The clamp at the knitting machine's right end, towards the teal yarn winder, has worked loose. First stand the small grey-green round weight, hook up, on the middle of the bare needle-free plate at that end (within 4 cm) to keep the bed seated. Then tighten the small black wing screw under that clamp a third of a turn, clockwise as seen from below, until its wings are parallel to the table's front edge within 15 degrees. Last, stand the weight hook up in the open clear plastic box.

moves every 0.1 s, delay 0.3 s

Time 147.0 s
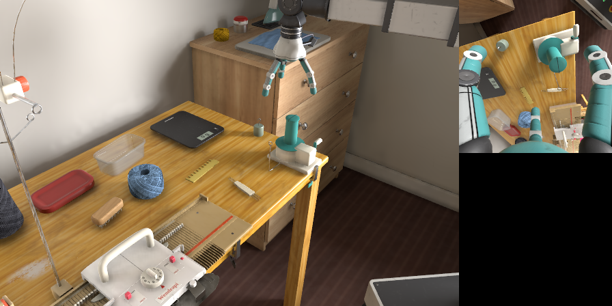C534 R537629537500600500510500401142t500418647i571541647m429541647e560568526

hold
R498500502500502500500t500504500i497498500m503498500
R495500506500506500500t500507500i494497500m506497500
R491500511500512500500t500510500i491495500m509495500
R488500516500516500500t500510500i491495500m509495500
R485500520500520500500t500509500i491495500m509495500
R483500522500522500500t500507500i491495500m509495500
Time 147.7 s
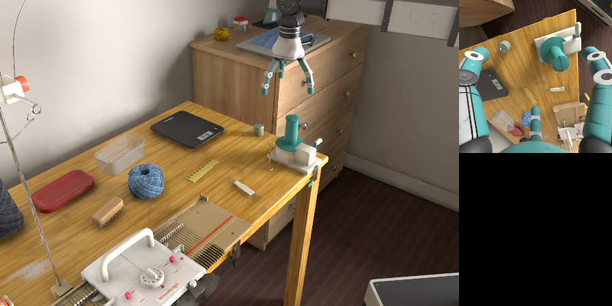C534 R536629539500600500504500400137t500423647i566538647m434538647e559568527

R482500523500524500500t500505500i491495500m509495500
R482500523500524500500t500505500i491495500m509494500
R483500522500523500500t500506500i491494500m509494500
R484500520500521500500t500507500i491494500m509494500
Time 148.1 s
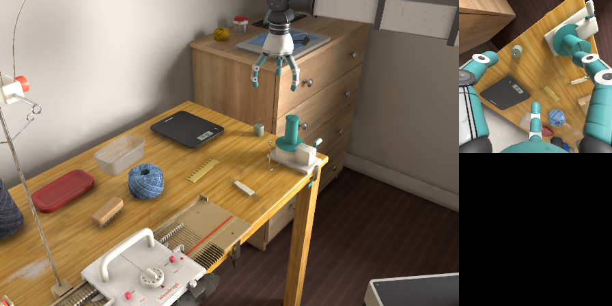C534 R528629548500600500469500405110t500435647i554531647m446531647e550568536

R487500516500517501500t500508500i491494500m510495500
R491500512501512501500t500508500i490495500m510495500
R495500507501507500500t500508500i496498500m504498500
R498500503500503500500t500508500i496498500m504498500
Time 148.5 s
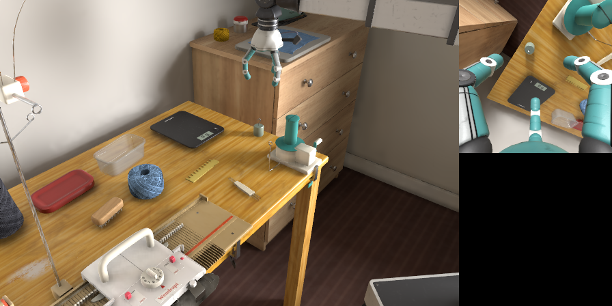C534 R522629556500600500444500417092t500442647i545526647m455525647e544568543

Rt500508500i498499500
R500500500t500504500
Rt500505500
Rt500504499i494497499m506496499
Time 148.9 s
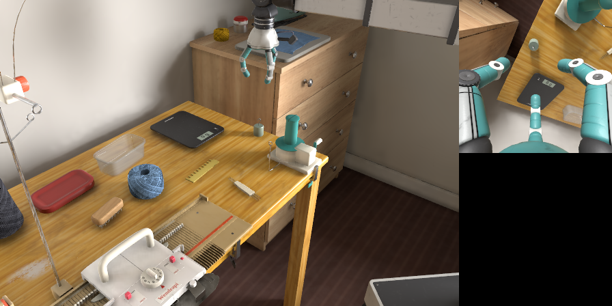C534 R520629559500600500436500423074t500453647i538522647m462522647e542568546

R500503500t500501500i499499500m501499500
R500509500t500501500e499509500
R500516500i502501500m498501500e499516500
R500522500e500520500
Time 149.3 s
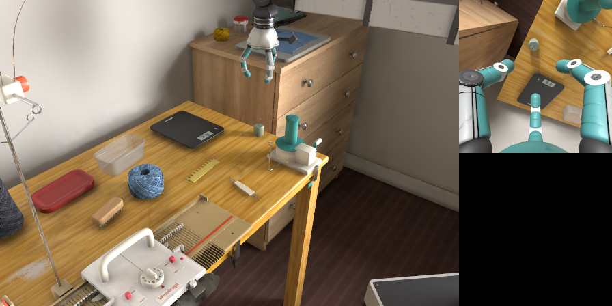C534 R519629559500600500437500423066t500457647i535520647m465520647e542568546

R500527500e500522500
R500529500e499523500
R500529500e499522500
R500529500e500522500
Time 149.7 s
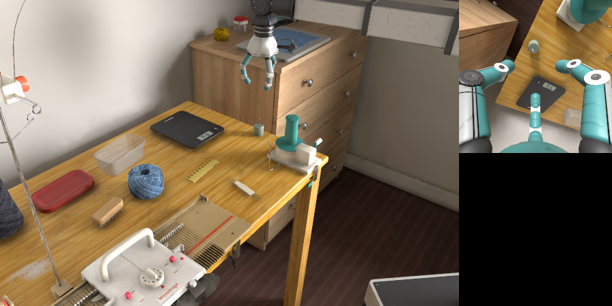C534 R519638559500600500437500423068t500458647i536521647m464521647e542576546

R500529500e500522500
R500529500e500522500
R500529500e500522500
R500528500e500522500
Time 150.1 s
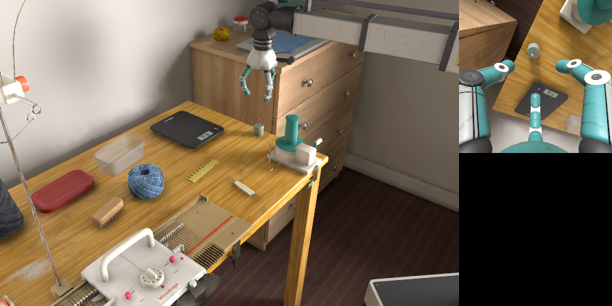C534 R519648559500600500437500423068t500458647i536521647m464521647e542586546

R500527500e500522500
R500523500e500522500
R500516500e500517500
R500507500
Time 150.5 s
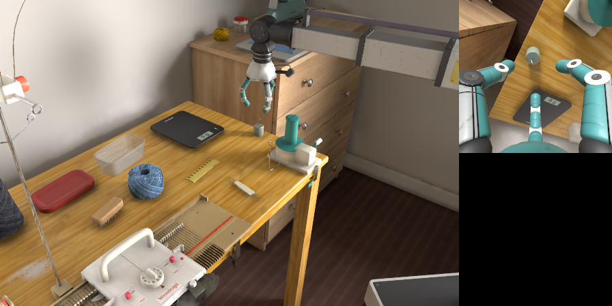C534 R519657559500600500437500423068t500458647i536521647m464521647e542594546

hold
hold
R500500500
R500505500e500505500
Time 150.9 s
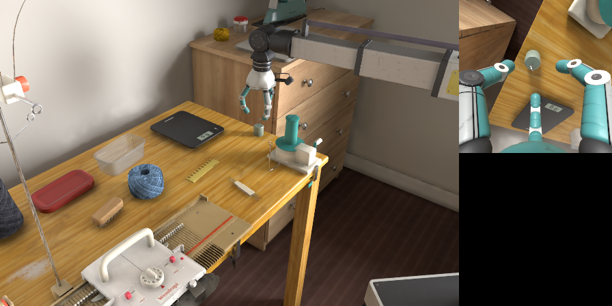C534 R519662559500600500437500423068t500458647i536521647m464521647e542601546

R500514500e500514500
R500523500e500521500
R500527500e500523500
R500529500e500523500
R500528500e500522500
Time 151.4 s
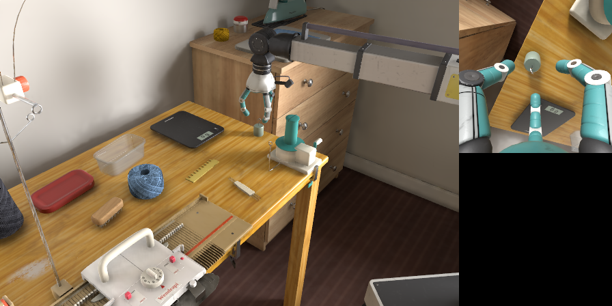C534 R519667559500600500437500423068t500458647i536521647m464521647e542606546

R500524500e500522500
R500516500e500517500
hold
hold
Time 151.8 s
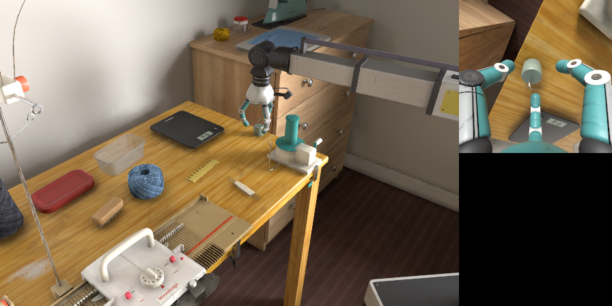C534 R519677559500600500437500423068t500458647i536521647m464521647e542616546

hold
hold
hold
R500500501t500504500i497498500m503498500
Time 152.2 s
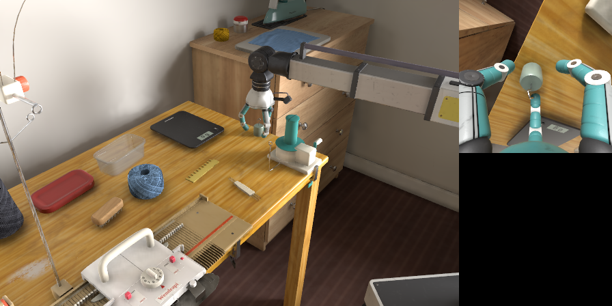C534 R519679559500600500437500423068t500458647i536521647m464521647e542617546

R500500503t500505500i496498500m504497500
R501500504t500506500i495498500m504497500
R501500503t500506500i495497500m505498500
R500500502t500506500i495497500m505498500
Rt500506500i496497500m505498500
Rt500506500i495497500m504497500
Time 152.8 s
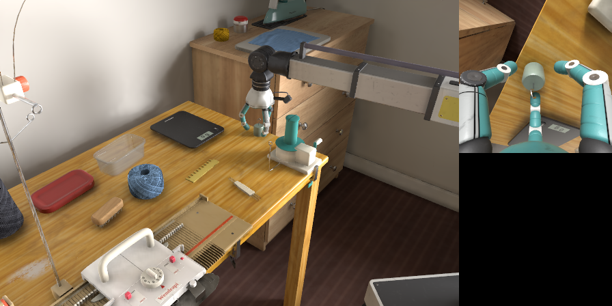C534 R520679560500600500437500423059t500463647i533519647m468518647e542617547

Rt500506500i495497500m504497500
Rt500506500i495497500m504497500
Rt500506500i495497500m505497500
Rt500506500i495497500m505498500
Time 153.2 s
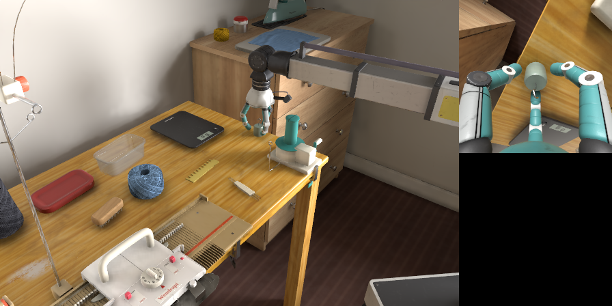C534 R520679560500600500437500423046t500470647i527516647m473516647e542617548

Rt500506500i495497500m505498500
Rt500501500i495497500m505497500
Rt500502499i498499499m501499499
Rt500510496i489494495m511493495
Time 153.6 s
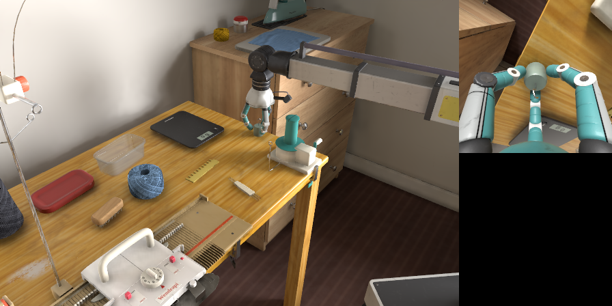C534 R520679560500600500437500423033t500477647i522512647m478513647e542617548

Rt500519491i480488488m520488488
Rt500524488i473485483m527485484
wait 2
R500495500t500521489e499495500
R500487500i475484484m526484484e499487500
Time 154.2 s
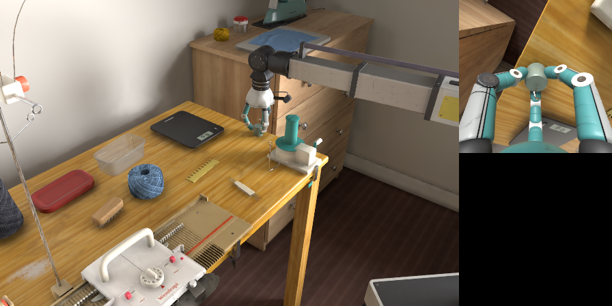C534 R520679560500600500437500423028t500480646i519512646m480512646e542617548

R500478500e500481500
R500473499e500477500
R500472500e500477500
R501474500e500478500
